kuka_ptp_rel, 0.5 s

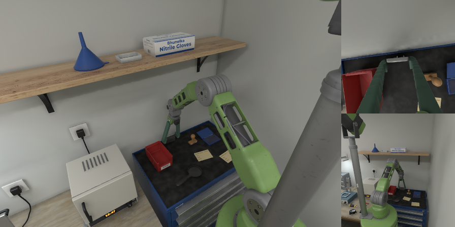R joints 6 48 84 2 35 -7, 792 -68 54, 24 0 -97, 0 -100 0, 87. Torso joints 117. Camera -42 421 902, 72 -42 -55, -53 -85 -3

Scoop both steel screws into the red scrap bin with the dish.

PTP_REL {A1 0.02, A2 1.49, A3 -2.68, A4 -0.40, A5 0.59, A6 2.12}
GRIP(70.3)
